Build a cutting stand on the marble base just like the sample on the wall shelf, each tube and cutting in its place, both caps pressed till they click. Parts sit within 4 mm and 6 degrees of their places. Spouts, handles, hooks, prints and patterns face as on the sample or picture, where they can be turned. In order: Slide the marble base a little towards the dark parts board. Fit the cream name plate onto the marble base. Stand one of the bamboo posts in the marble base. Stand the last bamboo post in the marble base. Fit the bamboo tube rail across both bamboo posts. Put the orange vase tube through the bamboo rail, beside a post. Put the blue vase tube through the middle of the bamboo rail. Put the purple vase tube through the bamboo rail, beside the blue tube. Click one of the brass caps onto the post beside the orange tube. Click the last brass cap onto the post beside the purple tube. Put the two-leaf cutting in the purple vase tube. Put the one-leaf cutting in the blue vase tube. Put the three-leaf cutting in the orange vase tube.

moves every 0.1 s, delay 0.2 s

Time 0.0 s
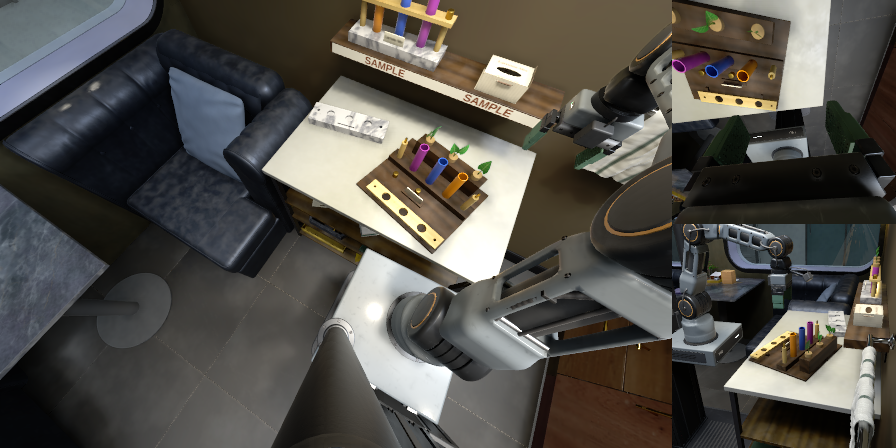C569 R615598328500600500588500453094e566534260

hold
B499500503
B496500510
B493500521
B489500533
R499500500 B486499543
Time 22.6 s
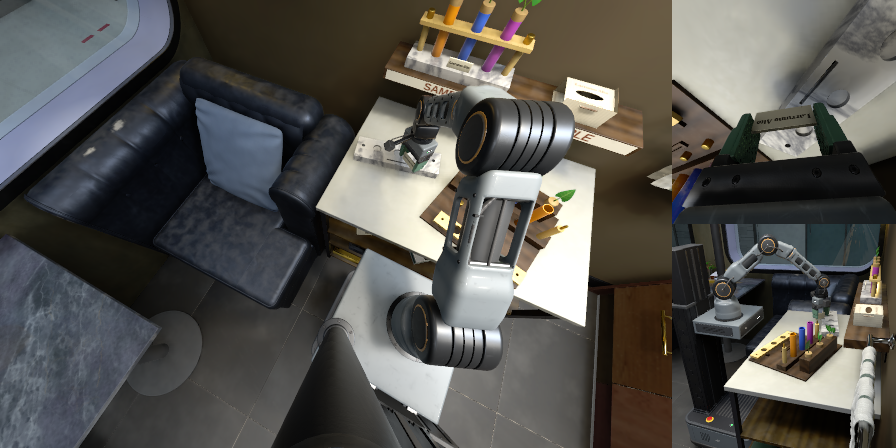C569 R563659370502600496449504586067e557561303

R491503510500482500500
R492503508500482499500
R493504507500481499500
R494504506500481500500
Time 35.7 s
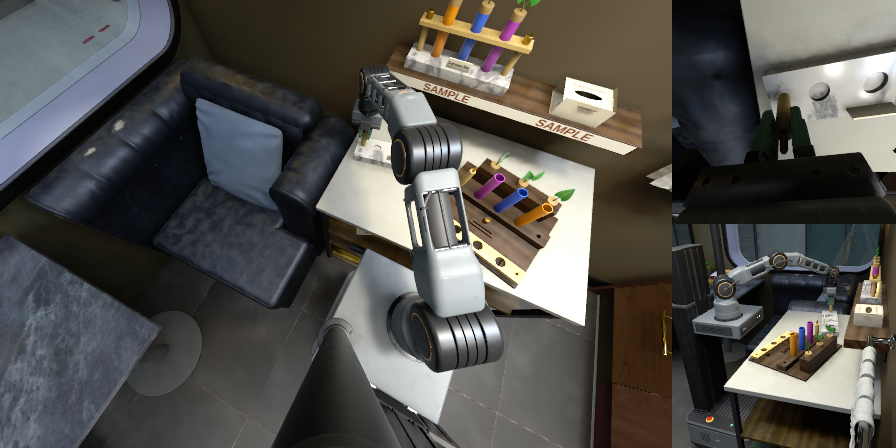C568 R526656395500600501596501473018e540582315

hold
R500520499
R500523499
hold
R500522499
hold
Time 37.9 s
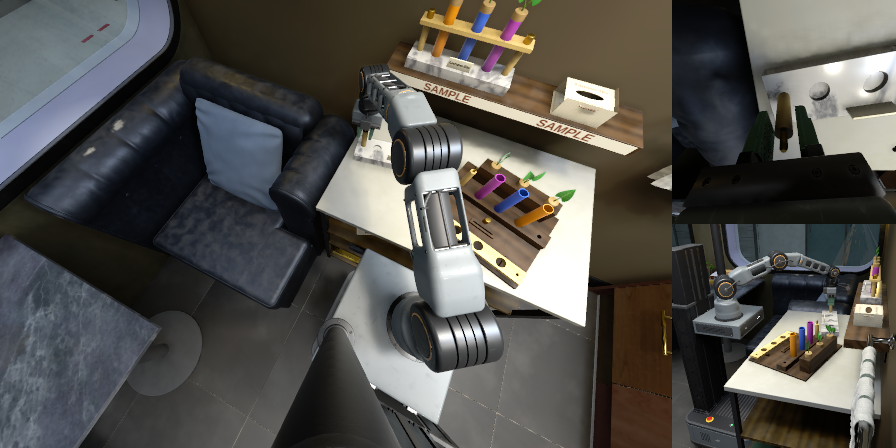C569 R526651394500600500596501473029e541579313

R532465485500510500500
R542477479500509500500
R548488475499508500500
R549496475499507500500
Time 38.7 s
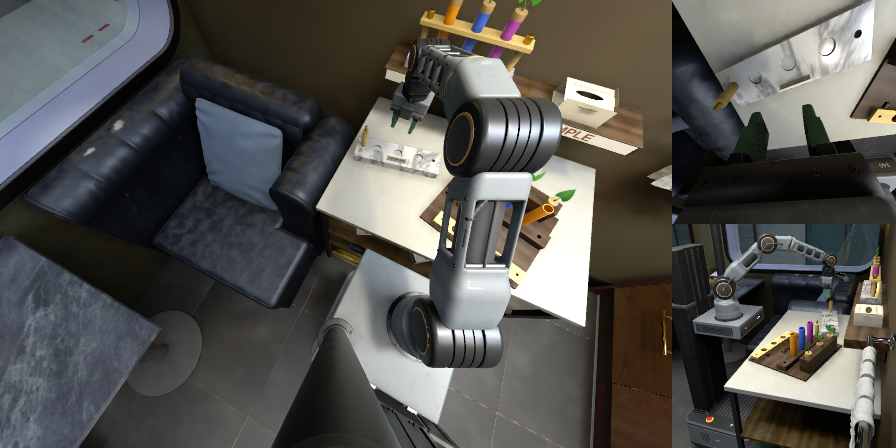C569 R557634379500600500588500453044e556555298

R549504475499507500500
R549505475500506500500
R549506475500505499500
R549507474500505499500
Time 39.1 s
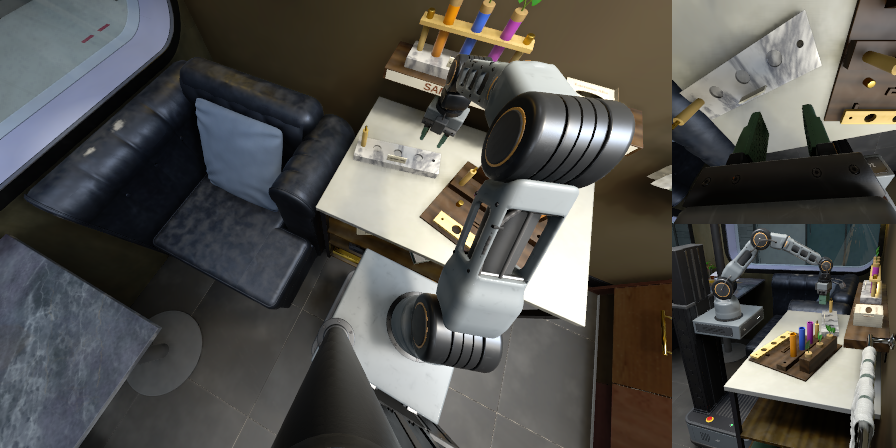C569 R578636368499600500583501444044e564550291

R548508475500505500500
R546511476499506500500
R538515481499508500500
R526516487500508500500
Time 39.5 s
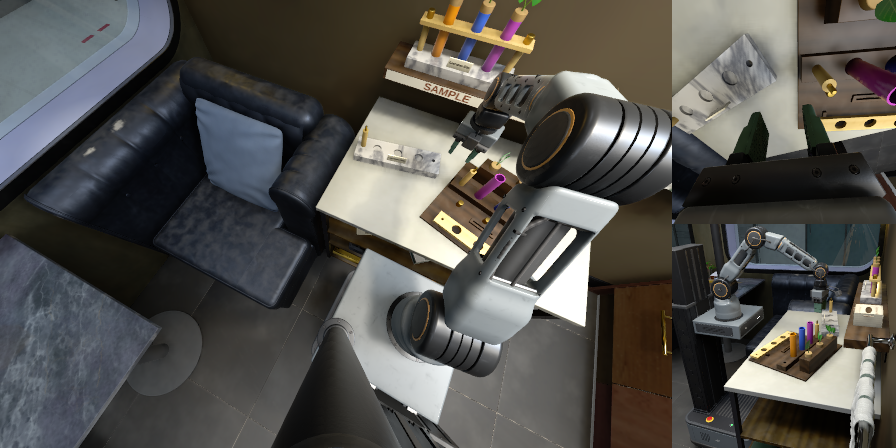C569 R599639357499600500578501438044e573549287

R513511493500505499500
hold
hold
hold
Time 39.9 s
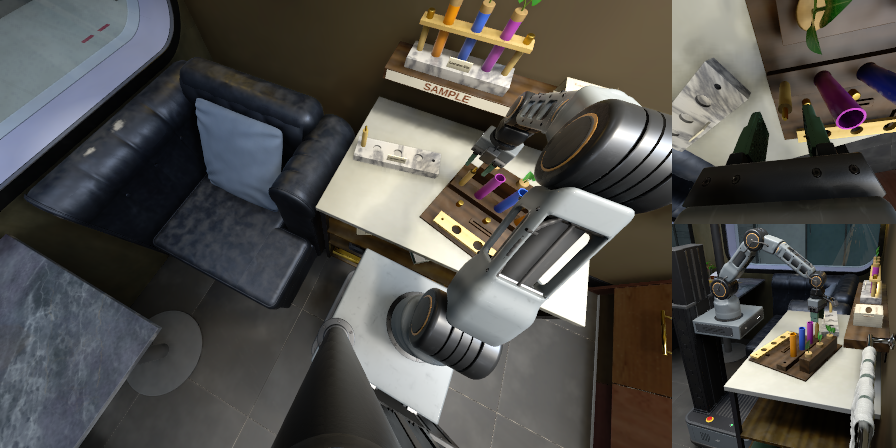C569 R609644352500600500573500431044e576550287

R500511501
R500522501
R500526500
R500521500
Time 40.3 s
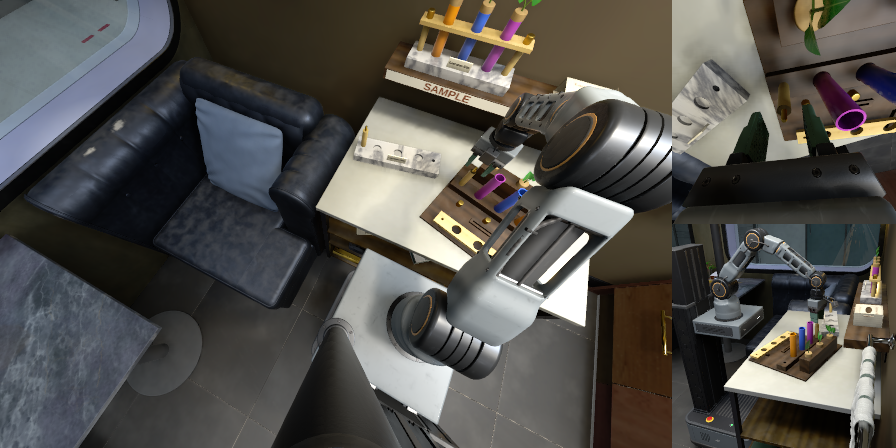C569 R609647352500600500573500431044e577552289

R500512500
hold
hold
R500500500500500500471
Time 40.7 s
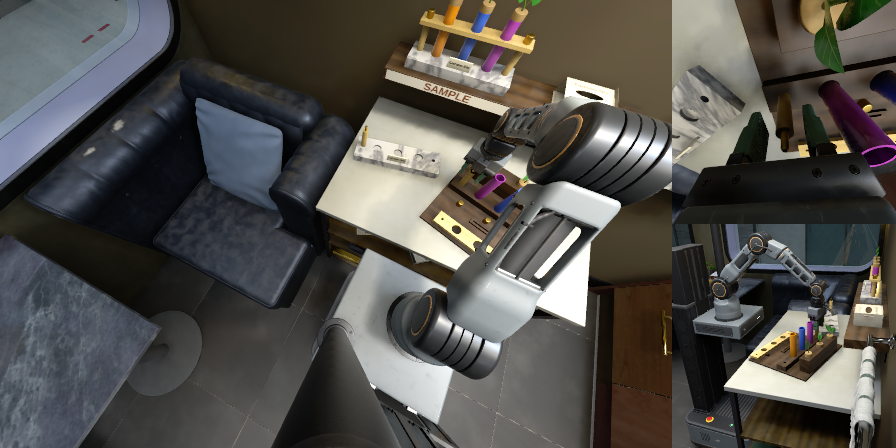C569 R609655352500600499573500431044e578555291

hold
hold
hold
hold
hold
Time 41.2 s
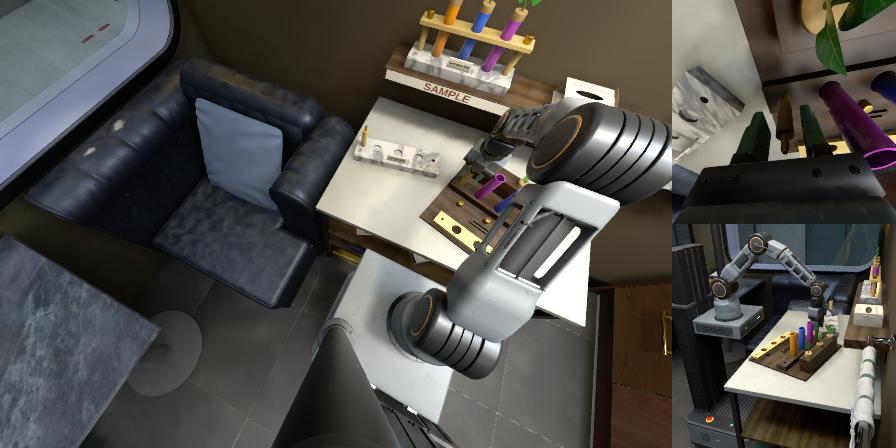C569 R609655352500600499573500431030e578555291

hold
hold
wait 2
R500485500500500500505
R499471501500499500500
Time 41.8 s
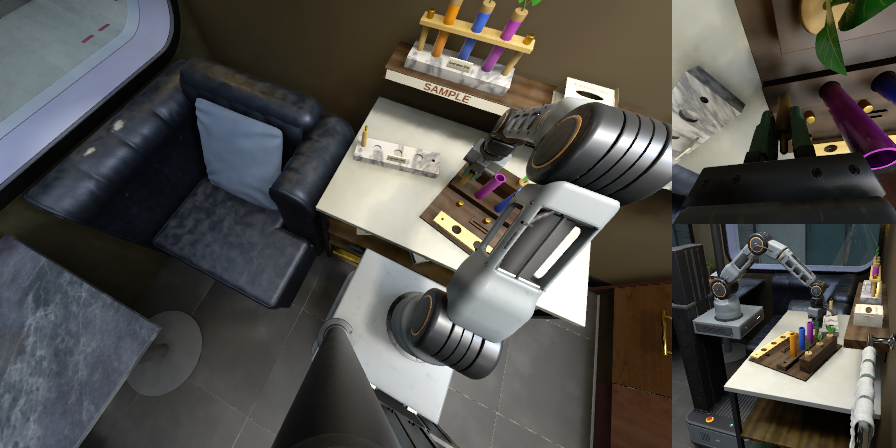C569 R609655352500600499573500431019e578555291

R495469506500494500500
R489478513500488501500
R480489526500486501500
R471498537500486500500
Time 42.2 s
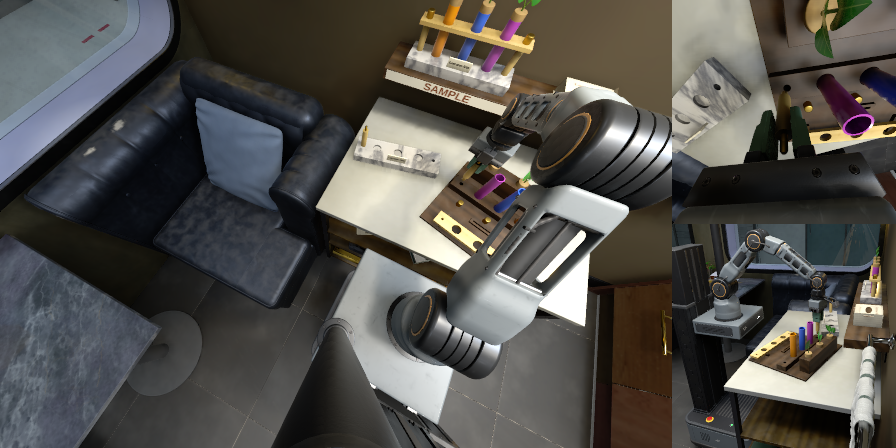C569 R607644355500600500578500438018e575551289

R467507543500486500500
R468512541500486500500
R475516532501485500500
R484517521501486500500
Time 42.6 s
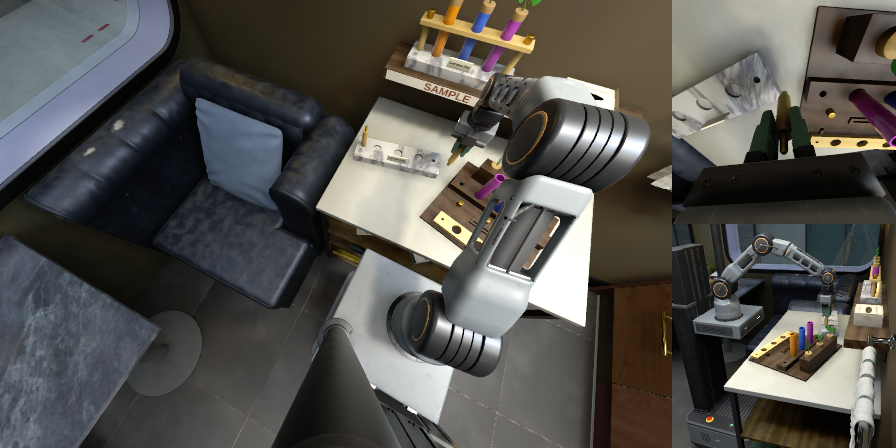C569 R594645372500600499590500456018e571559299

R493511510501491501500
R498505503
R500500500500500500500
R500500499
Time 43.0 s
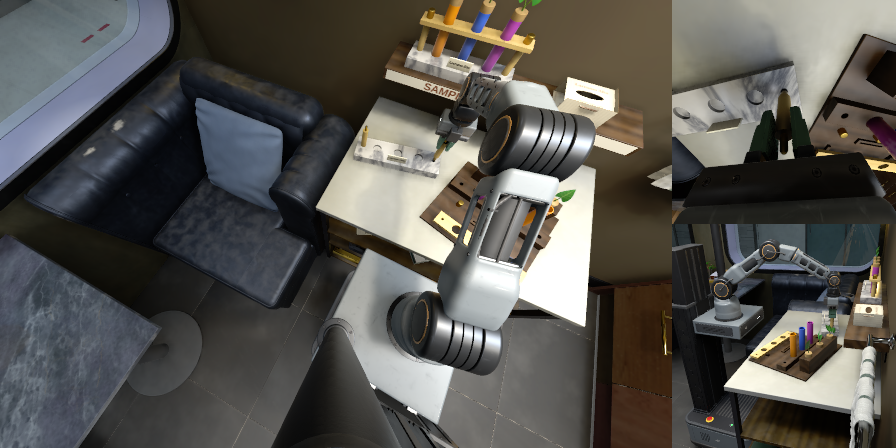C569 R589650377499600500595501469018e569564303

hold
R500500500500500500492
R500502500
R500506499
R500510499
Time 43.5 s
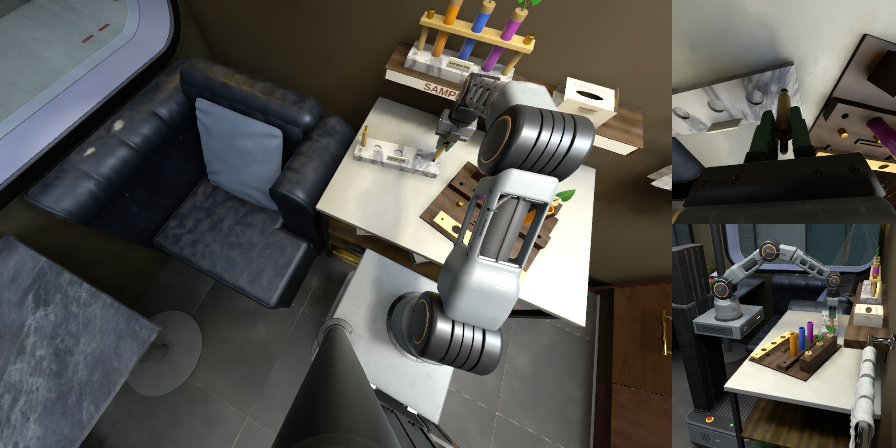C569 R589650377499600500595501469018e569564303

R500512499
R500514499
R500520499
R500523499
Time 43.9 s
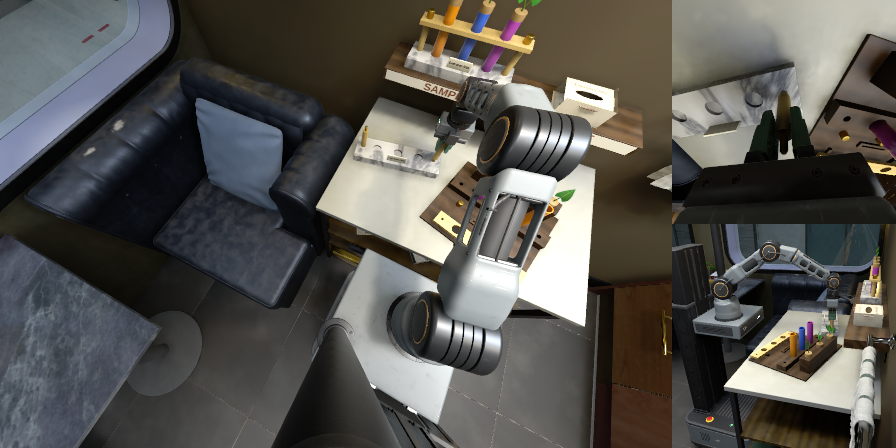C568 R589653378499600500595501468018e570565304

R500524499
R500519499
hold
hold
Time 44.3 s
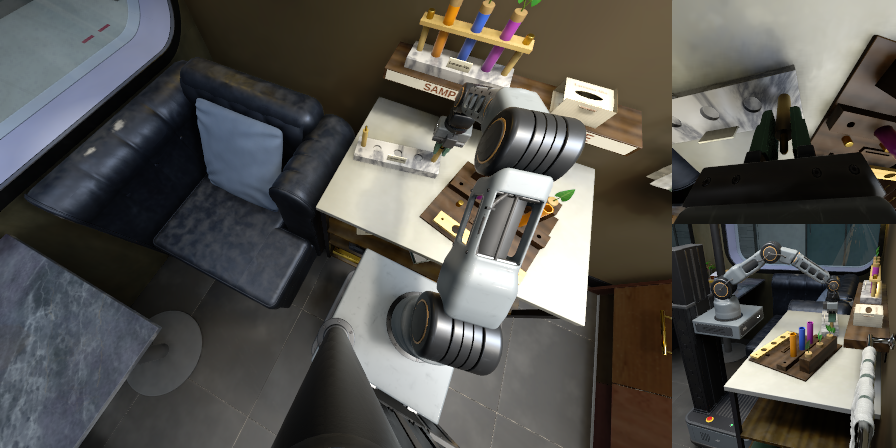C568 R589656378500600501595501468018e570567306

R500508499
R500502499499500500511
R500500500
hold
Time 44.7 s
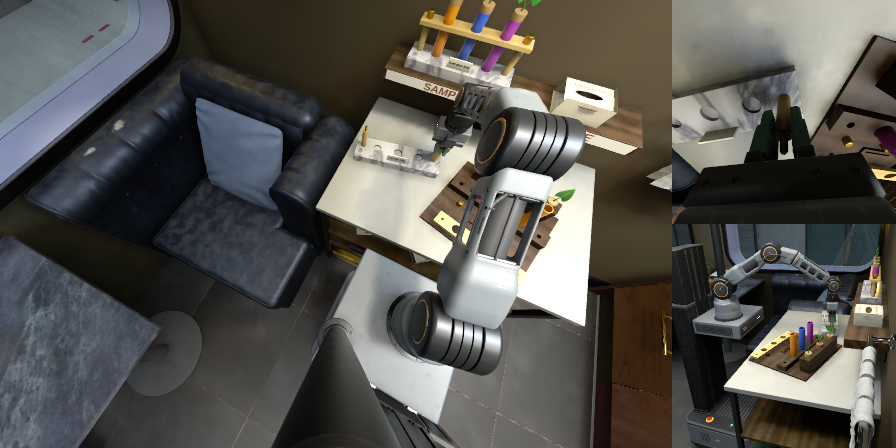C569 R589656377499600500595501468018e570566305

hold
hold
hold
R500485500
R500471499500499500540
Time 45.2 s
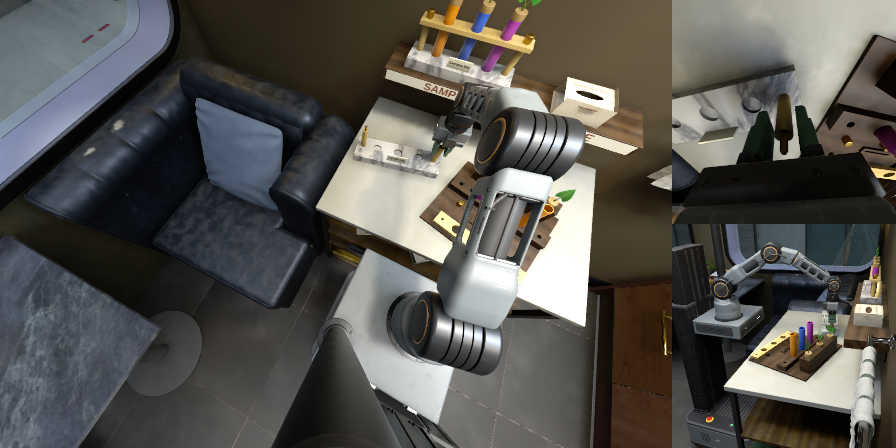C569 R589656377500600500595500468029e570566305

R501467495500493500540
R503475490500486500540
R506483480500482500540
R509490469500482500540
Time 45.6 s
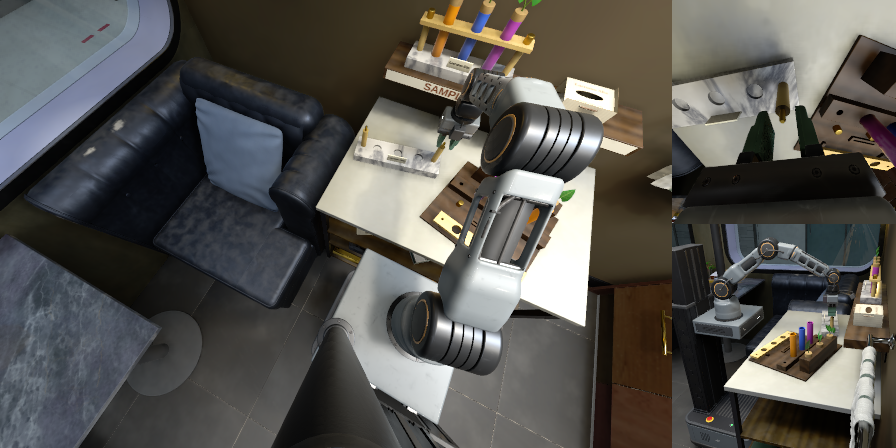C569 R590644375500600500598500479031e569560300

R512497458500482500532
R514503450499482500500
R514508447499484500500
R515511447500485500500
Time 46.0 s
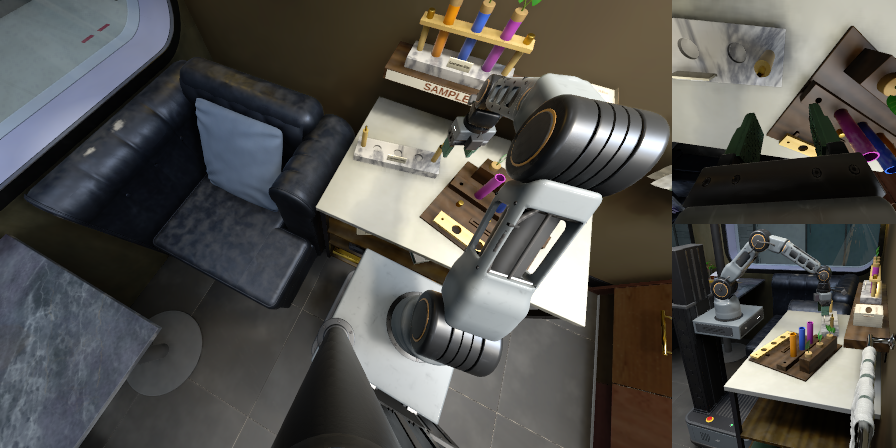C569 R594642358500600500600500506067e570550289

R515513447500484500500
R515514447499483500500
R515514446499483500500
R514514448500485500500
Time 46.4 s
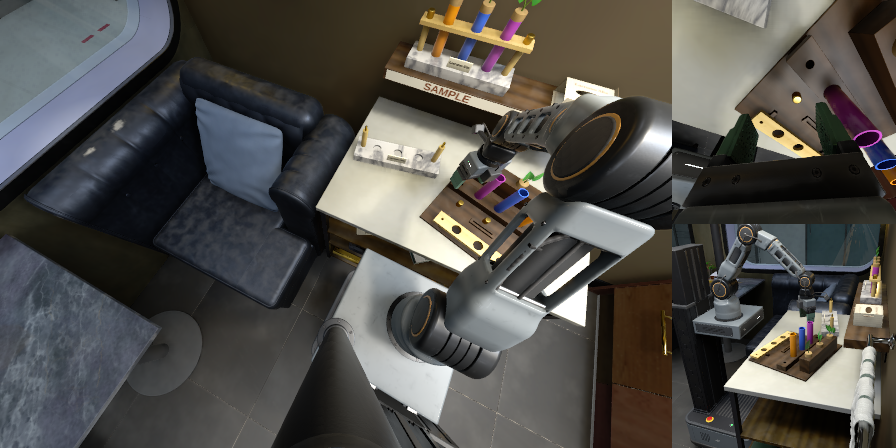C569 R601648335499600500596501529072e572543278

R514515447500486500500
R514516449499486499500
R515518451499484499500
R513519455499483500500
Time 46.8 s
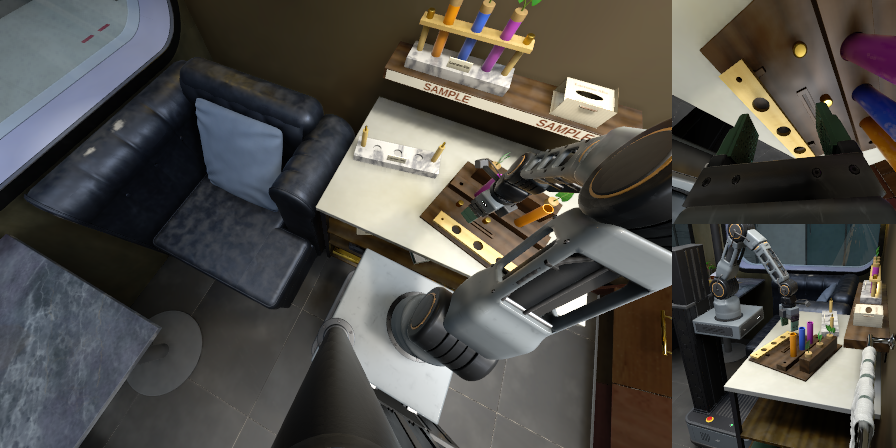C569 R607654313499600500587500549072e574539269

R510519466500482500500
R506518479500482500500
R503511491499488499500
hold
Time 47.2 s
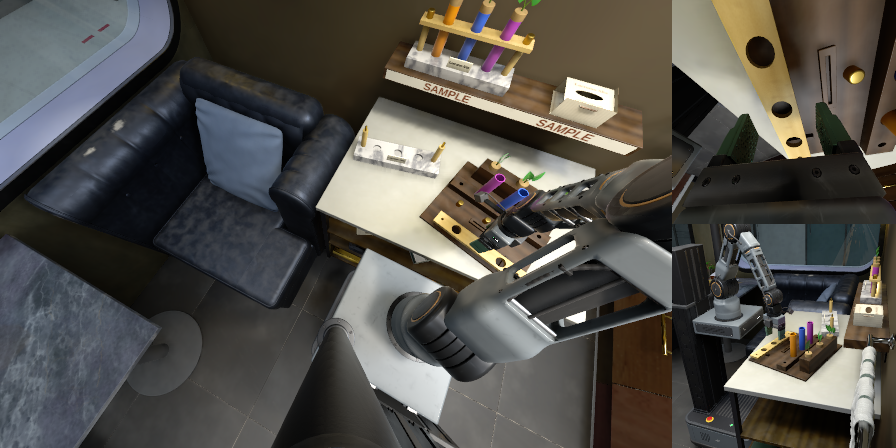C569 R611662298499600500571500570072e579540267

R500500500500500500500
hold
hold
R500508501
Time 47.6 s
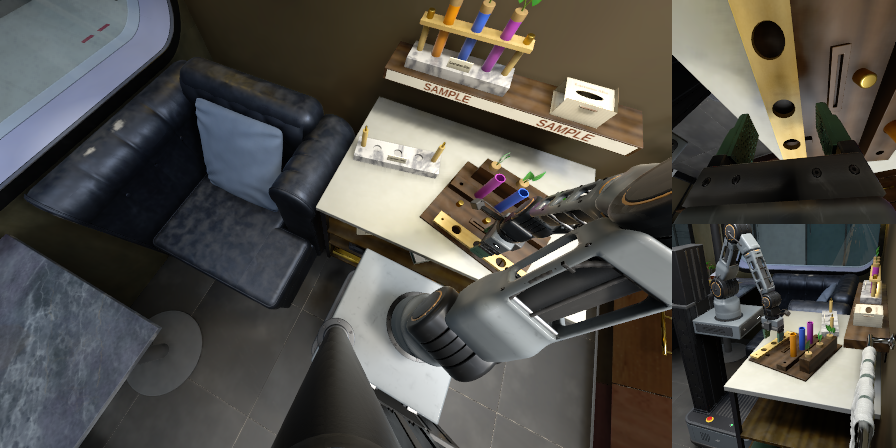C569 R612663297500600500568500573072e580540267

R500517501
R500520500
R500516500
R500509500
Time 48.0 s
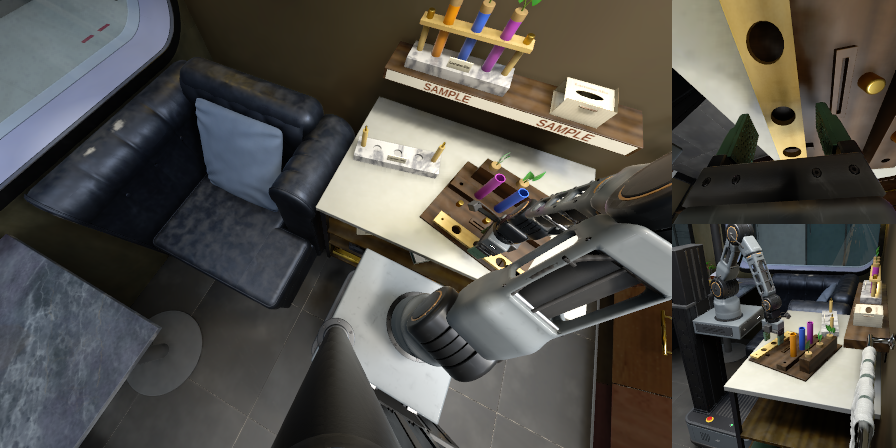C569 R611669297499600500569501573072e583543270

hold
hold
R499500500500500500471
hold
R500500500
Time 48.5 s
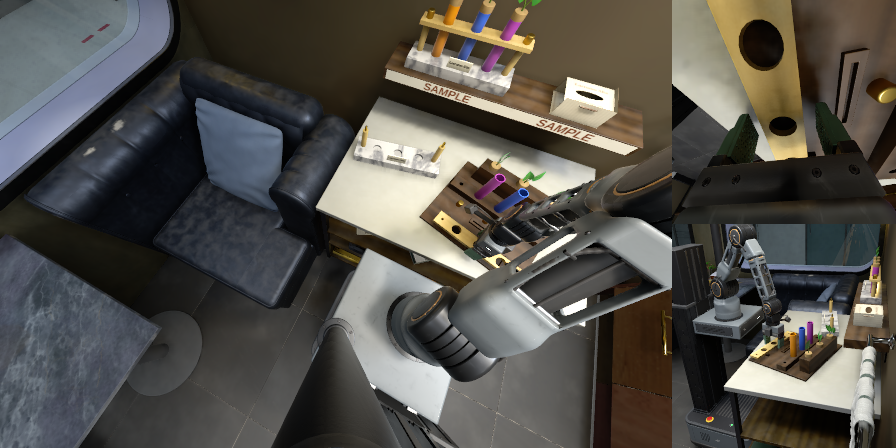C569 R612671297500600500569500573072e585545272

hold
hold
hold
hold
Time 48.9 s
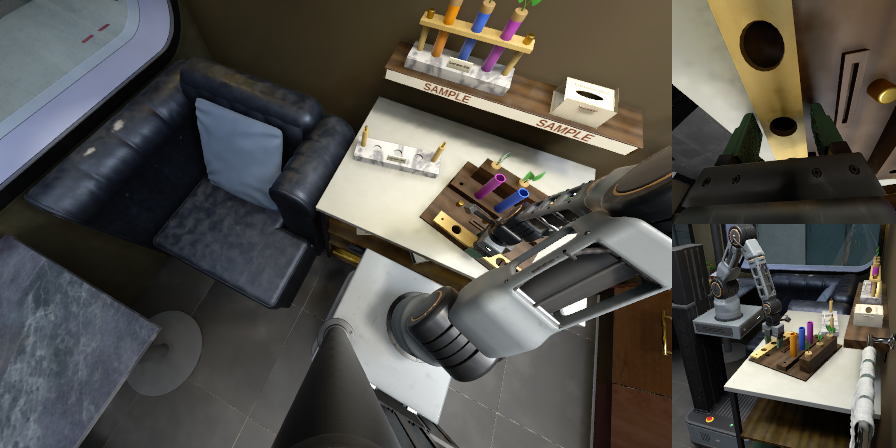C569 R611671297500600500569500573052e585545272

hold
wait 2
R496487507500497500505
R490476516500494500500
R482474528500493500500
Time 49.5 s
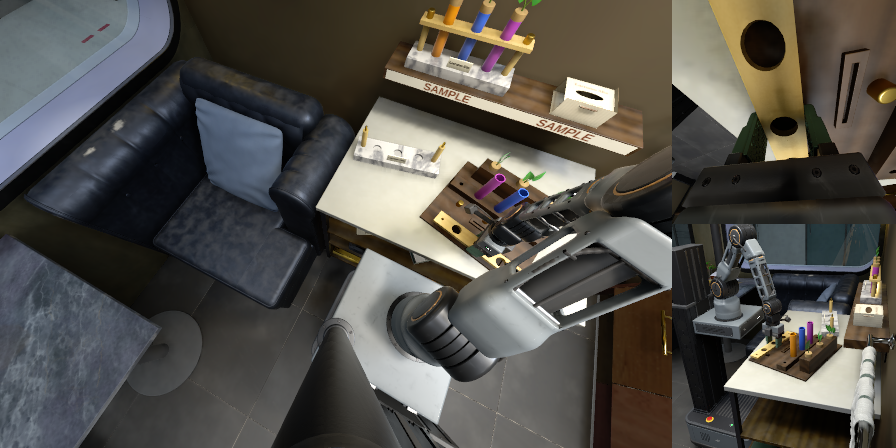C569 R611671297499600500568501573046e583544271

R477478539500493500500
R474481545500494500500
R472484547500495500500
R472486546500495501500
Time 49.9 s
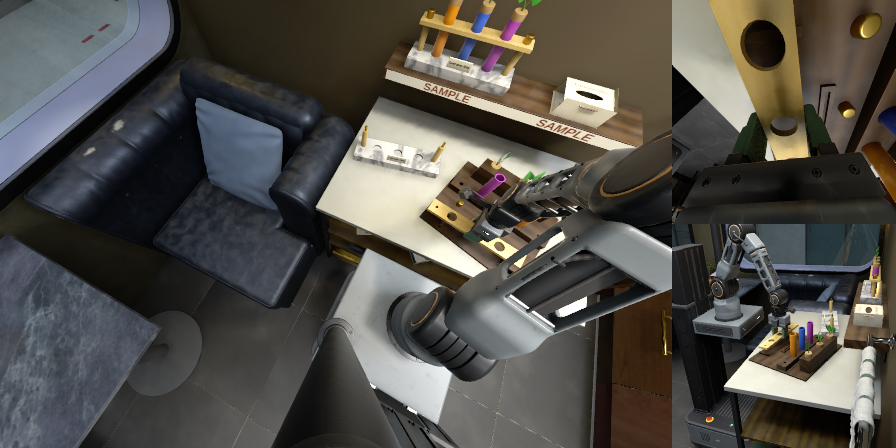C569 R603660311500600500560500580046e574541272

R472487547500494501500
R471487547501494500500
R471487548501494500500
R472487547500493501500
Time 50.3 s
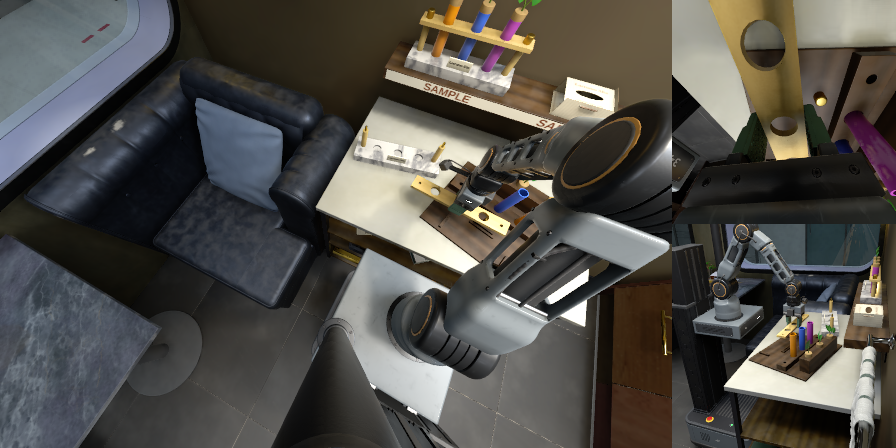C569 R591654331500600499554501584046e568542279

R473488547500493501500
R472487547501494500500
R472487547501494500500
R472488546500494500500
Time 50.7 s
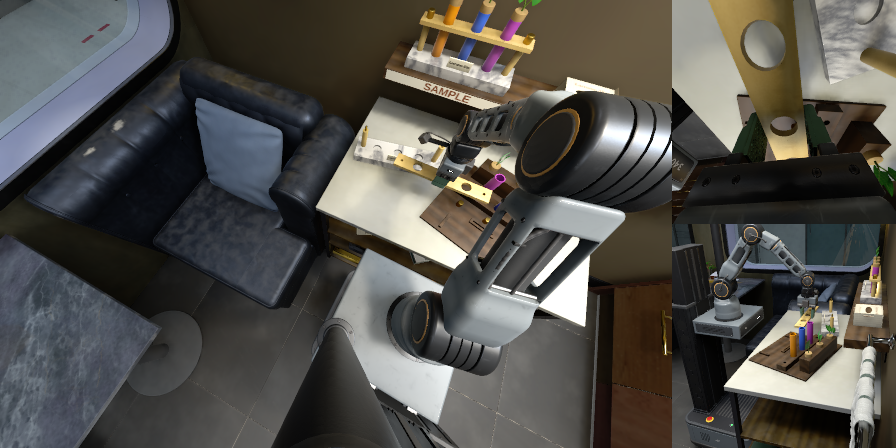C569 R579649351500600499545501589046e563547288

R472489547500495501500
R472491547501495501500
R473494546501494500500
R478501537500492500500
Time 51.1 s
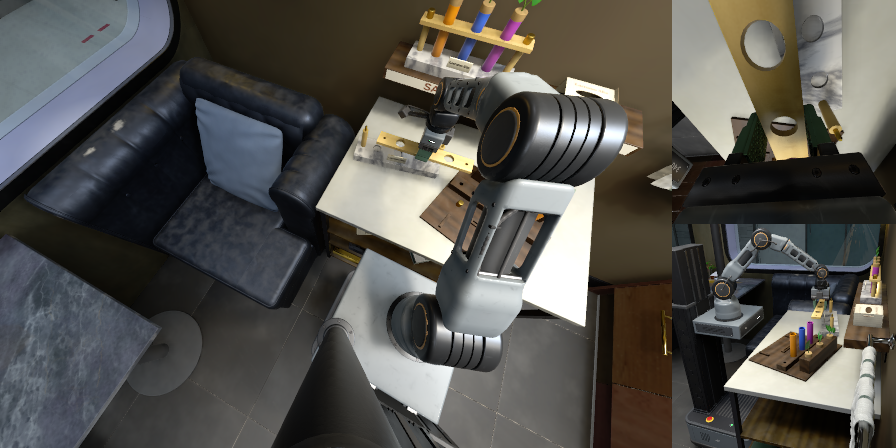C569 R567644371500600499538501593046e558556298

R484506527500492500500
R492506514501495500500
R497502505
hold
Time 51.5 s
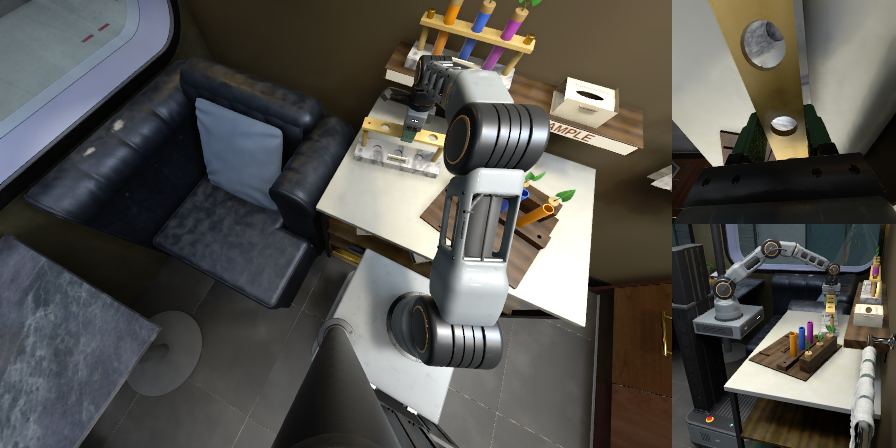C569 R558644385500600499528501596046e555565306

hold
hold
hold
R501503499
R501508499
